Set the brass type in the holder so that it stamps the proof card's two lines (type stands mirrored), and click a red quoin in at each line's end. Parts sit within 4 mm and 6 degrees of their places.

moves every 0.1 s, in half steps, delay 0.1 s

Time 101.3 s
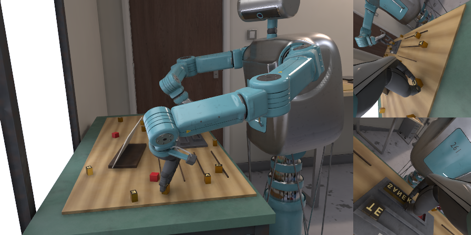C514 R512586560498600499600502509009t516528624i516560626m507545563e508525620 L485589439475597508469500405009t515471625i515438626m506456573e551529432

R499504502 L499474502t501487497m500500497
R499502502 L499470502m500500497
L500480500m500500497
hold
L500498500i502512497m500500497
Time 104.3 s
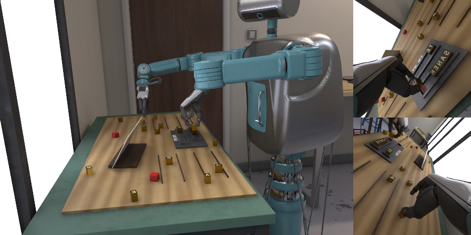C514 R453580617501600500485500401027t516517624i515576625m506543574e521521654 L511578550516595473599485505008t515470624i515438625m506456563e521521491

R489508509499510502500 L503506516
R494502504500504500500 L502504507500498500500
hold
L500500500
hold
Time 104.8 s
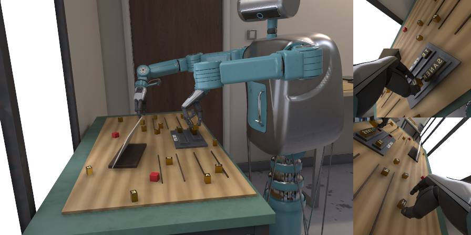C514 R449581620500600500475500403027t516517624i515576625m506543574e521522653 L512579555519595475598484513008t515470624i515438625m506456563e521523498

hold
hold
R501512498t500504500i500495500 L500508500500502500500
R501526498t500505500 L500514500500506500500
R500532500i500495500 L497516501
R500528500t500504500i500495500 L497514501
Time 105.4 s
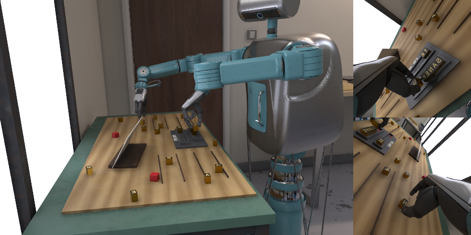C514 R450585620500600500475500403022t516521624i515571626m506543574e521524653 L512581555518595475598484511008t515470624i515438625m506456563e522524497

R500520500t500504500i500495500 L497512503
R500514500i500495500 L496508501
R500508500t500504500i500495500 L494506500
Rt499504500i500495500 L494506498499500502500
Rt499504500i500494500 L500506500498500508500
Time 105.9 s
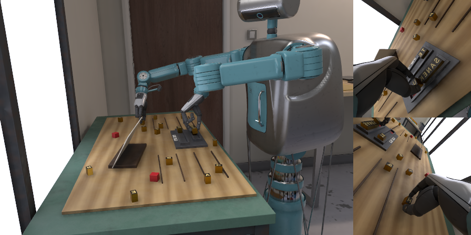C514 R450589620500600500475500403014t516525624i516565626m506543574e520526652 L511583555518595475598484511008t515470624i515438625m506456563e522525498

Rt499504500i500494500 L505506504497500516500e503512511
Rt500502499i500497499 L507508504498500518500
Rt501507498i501493497m500500498 L507508504498500518500e505522512
R500494500t502512497i502490496m500500497 L505506504498500512500e505522510
R500484500i502489496m500500497 L503506503500500506500
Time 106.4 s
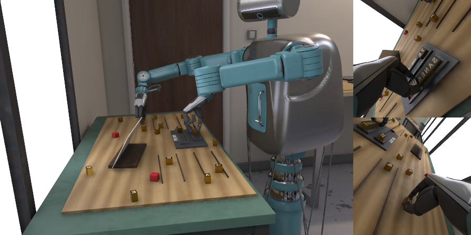C514 R450589620500600500476500403010t515528624i515561625m506543574e520526652 L511585556506596473599497511008t515470624i515438625m506456563e522528500

R500474500t501513497m500500497 L499504502501500504500
R500470500m500500497
R500480500m500500497
Rt501512497m500500497
hold
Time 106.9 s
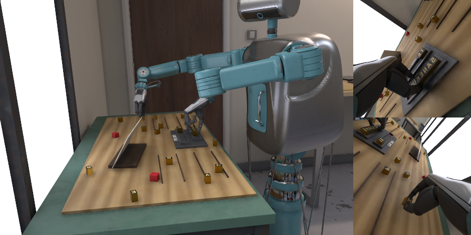C514 R450583620500600500476500403009t515529624i516561625m507544568e521523653 L512586556502596473599501511008t515470624i515438625m506456563e523530501

Rm500500497
Lt501491498i501508498m500499500
Rm500500497 Lt500497499i500503499
Lt500501500i500499500m500501500
Lt500501500i500499500m500501500
Rm500501499 Lt500501500i500498500
Lt500502500i500497500
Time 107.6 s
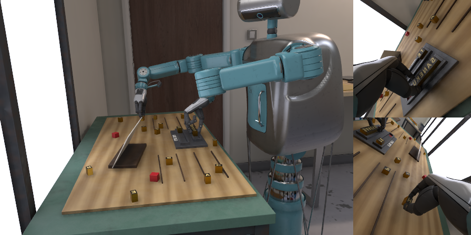C514 R450583620500600500476500403009t515529624i516561625m507544564e521523653 L512586556502596473599501511011t515472625i515437625m507456563e523530501

Lt500505500i500494500m500500502
R500498500 Lt500510500i500489500m500500504
Lt500508500m500501507
Li500494500m500501507
Lm500500506
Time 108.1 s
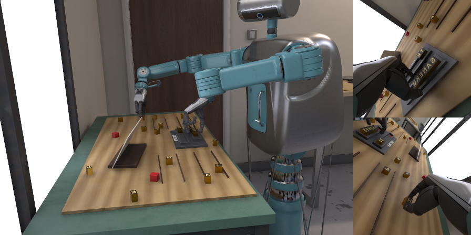C514 R450583620500600500476500403009t515529624i516561625m507545563e521523653 L512586556503596473599500511026t515482625i515425625m507457570e523530501

hold
Lm500499502
L500498500
L501494498
L497482497
L490470491498504499500
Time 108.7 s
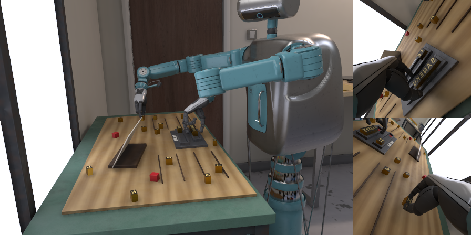C514 R450583620500600500476500403009t515529624i516561625m507545563e521523653 L512585556503596473599500511027t515482625i515425625m507456574e523529500

L476458477496510499500
L460448462494516500500
L438438444492524499500e491426430
L422432430492528499500e499416413
L415424424491530501500e508428404
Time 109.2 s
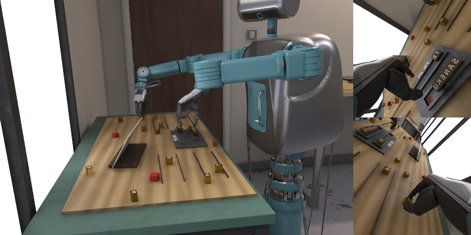C514 R450583620500600500476500403009t515529624i516561625m507545563e521523653 L501572546499595468600500496027t515482625i515425625m507456574e521514486

L416422422489532503500e517440409
L416430422489532503500e523458411
R501498498500502500500 L416442422489532503500e525480418
R508488490502508501500 L418464421489532503500e527494425
R518474478502514501500 L417480420490532505500
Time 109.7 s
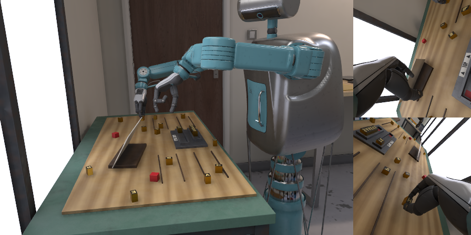C514 R450583620500600500474500403009t515529624i516561625m507545563e522522655 L478554525487591461595500468027t515482625i515425625m507456574e527505463

R534470461503524499500 L418492421490532505500
R548478444505536497500 L418500421490532505500
R558486431505544497500e532458538 L419508425492532506500
R565494422503548497500 L423514427491530508500
R568498421503548497500 L427528428491530508500
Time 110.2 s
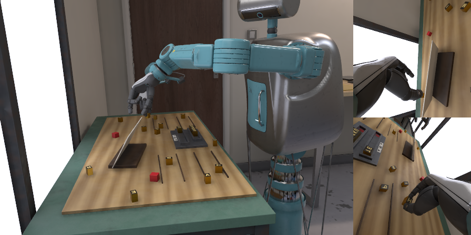C514 R461578607502600505447505415009t515529624i516561625m507545563e530513664 L456553505472587460582500442027t515482625i515425625m507456574e533509451

R565498422504548495500 L428544430493530508500e507526484
R566500420502550494500e484492484 L426562430494530506500e502532494
R567500417502552492500e471504472 L422572424493530508500e496542505
R567500417502554494500e460502455 L425574427493530508500
R564498420502554494500 L434566437495526509500
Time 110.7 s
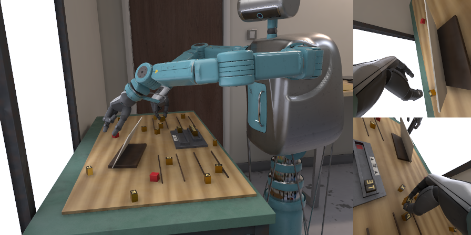C514 R479578586509599506416511447009t515529624i516561625m507545563e525510659 L435567485456582464563500422027t515482625i515425625m507456574e533518451

R560498425502550494500 L445556450496522507500
R556500430502546494500 L461546464496516505500
R548502442501540496500 L478538478497510503500
R534506461501528496500 L490524491
R520508477499516497500 L496514499
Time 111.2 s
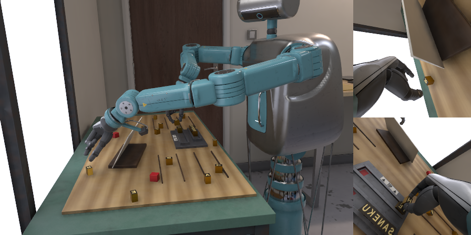C514 R494578568514599503402515485009t515529624i516561625m507545563e514511641 L424580474448579469551500414027t515482625i515425625m507456574e529529459

R510508489499508497500t502512497i501490497 L499506502
R506504496 L499504502
hold
R500500500500500500500
hold
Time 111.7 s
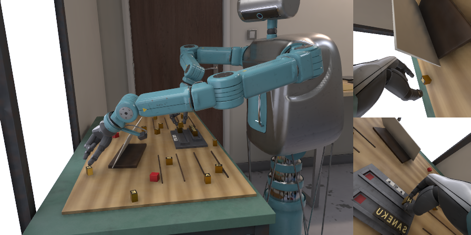C514 R497579565516599502402516491009t516529624i515561625m507545563e513511639 L424581475447579469551500414027t515482625i515425625m507456574e529530460

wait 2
R500508500 L499512504500502500500t500495500i500504500
R500514500502498501500 L496524505t500494500i500505500
R500516500 L496530505500502500500t500494500i500505500
R500514500500498500500e499500496 L497528503t500495500i500505500
R497512501 L499522502t500495500i500505500
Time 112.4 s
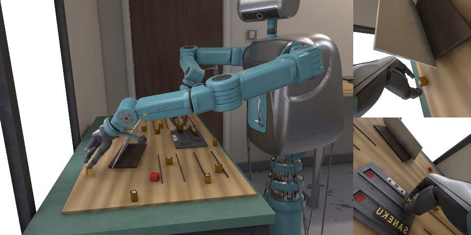C514 R497581565516599503402516490009t516529624i515561625m507545563e513513638 L423585476447579469550500413020t515477625i515429625m507456574e528532463

R494508500 L500514500t500495500i500505500
R494506500 L500506500t500495500i500505500
R496506501499500502500 Lt500495500i500505500
R499506502499500508500 Lt500495500i500505500
R505506504499500515500 Lt500497499i500502499
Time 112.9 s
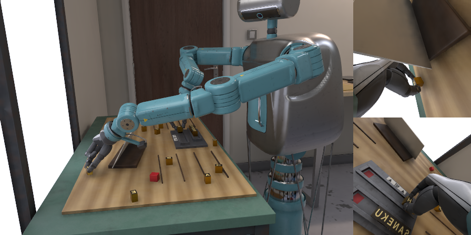C514 R495584566514599503402515489009t516529624i515561625m507545563e513513638 L423589476447579470550500413010t515470625i515436626m507456574e528534465

R507506504498500518500 Lt501493498i501507498m500500499
R507508504498500518500 Lt501489496i502511496m500500497
R506506502498500512500 L500494500t501488496i502512496
R504506501500500506500 L500486500m500500497
L500474500t501488497m500500497
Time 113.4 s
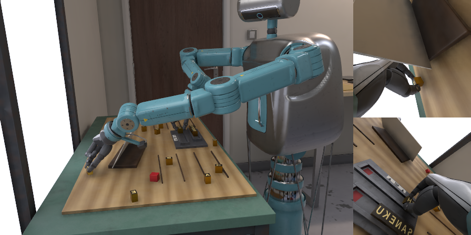C514 R496586566501600501401501489009t516529624i515561625m507545563e513516638 L423588476447579469550500413008t515469624i516437625m507456571e528533465

L500468500m500500497
L500478500m500500497
hold
Lm500500497
hold
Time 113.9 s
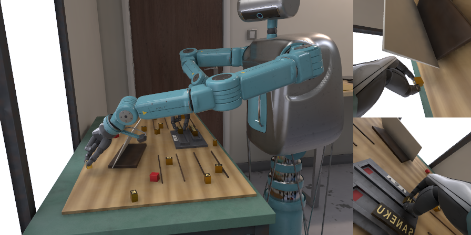C514 R496586566500600502401500489009t516529624i515561625m507545563e513516638 L423583476447579470550500413008t515469624i516437625m507456567e528531463

Rt500509498i501492498 L501496503500502500500m500500497
Rt500503499i500497499 L510484509500508500500
Rt500499500i500501500 L524470518500514500500
Rt500499500i500501500 L544458533498526499500m500499499e526474439
R499496502t500498500i500502500 L564448548496540499500e532470435
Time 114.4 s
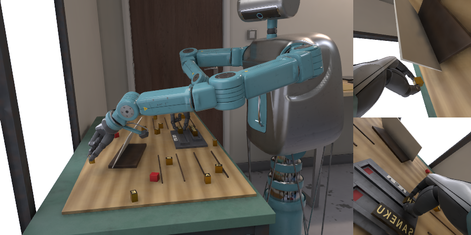C514 R496586566500600502401500489011t516527624i515562625m507545563e513516638 L428578480444579475540499408008t515469624i516437625m507456563e531528455

R498484506497504501500t500498500i500503500 L581438560496550499500e535472438
R496470513497508501500t500495500i500507500m500500502 L591430570496556499500e534476448
R489464534498522499500t500490500i500512500m500498504 L594424573496558499500e525478462
R480466556496536501500t500493500m500498507 L594426573496560499500e519476473
R467476582491554501500m500499507 L594434575497560501500e512480483
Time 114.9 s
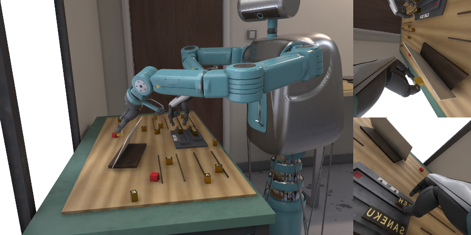C514 R494579573500600499400500505025t515519624i515574626m507543567e515513644 L451560499438578501492495400008t515469624i516437625m507455563e539521442

R460488603491568501500m499501506 L594450575497560501500e504488493
R458496615491574503500m499501504 L592472574496560501500e497498501
R458500615490574505500 L590496573496560501500e493508508
R459500613492574506500 L591522576497562501500e492518512
R457500612493574508500 L591540576497562501500e487524519
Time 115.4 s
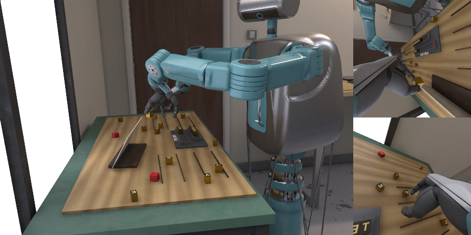C514 R484577599494599491420501559027t515518624i515576625m506544574e523514656 L473554517444578527446491416008t515469624i516437625m507455563e540521441

R458502610495574509500 L592560574497560501500e486536525
R458502610497574510500 L590570573499558504500e484542530
R460502611497574510500 L588572573499558504500e481540538
R460504609499574510500 L586564572499558504500e476536547
R464512598499566510500 L579550568499552504500e476530549
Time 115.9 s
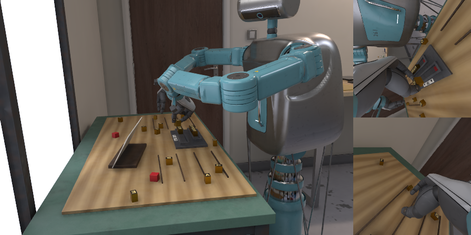C514 R471578632480598496483500598027t515518624i515576625m506544574e529516664 L500572540466577554409486462008t515469624i516437625m507455563e534531451

R469520582501556509500 L567540558499544502500e479524546
R477518558502540507500 L548526539499532502500
R486514536503524505500 L530516524499520502500
R493508516501512503500 L515508511500510500500
R496504507499506502500 L506504506
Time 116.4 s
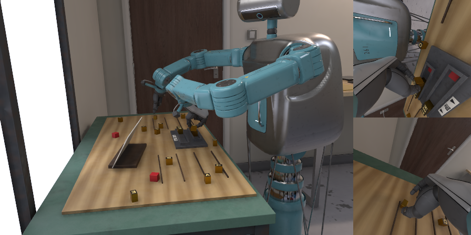C514 R465582646475597504515500599027t515518624i515576625m506544574e528518663 L512579550479577561402484486008t515469624i516437625m507455563e531535458

L502500501500502500500
L500500500
R502500501
hold
hold
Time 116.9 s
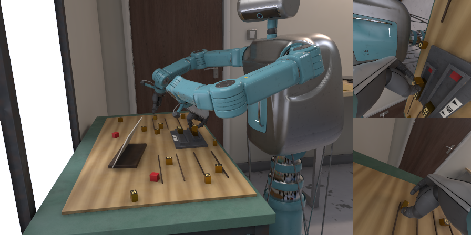C514 R465582646474597504517501599027t515518624i515576625m506544574e528519662 L512579550480577561402484488008t515469624i516437625m507455563e531536459

hold
R500512500t500505500i500495500 L502506501500498500500
R499524502 L503514503500496500500
R499530502t500505500i500495500 L503518503500496500500
R502528501t500504500i500495500 L501516503
R503522499t500504500i500495500e496502494 L504512501
